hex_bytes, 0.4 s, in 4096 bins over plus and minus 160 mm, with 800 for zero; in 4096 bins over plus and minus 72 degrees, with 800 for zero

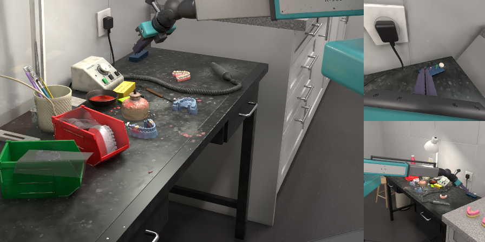R -148 538 1779, -50 67 55, 74 0 67, 1. Camera 587, 1 42 91, 100 -2 0

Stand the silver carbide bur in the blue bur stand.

7CB7F9835800800800FF8
